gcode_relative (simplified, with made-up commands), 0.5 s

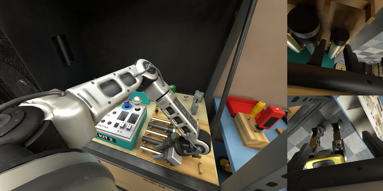R 281 -152 1167, 0 0 -100, 0 -100 0, 110. L 329 189 850, -25 59 -77, -92 -40 0, 38. Base. Head 43 35. Camera 104 60 1343, 59 56 -58, 68 -73 0

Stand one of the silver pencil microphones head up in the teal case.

T2 G91 G1 X-0.6 Y1.4 Z-1.6 A0.0 B0.0 C0.0 S0.9
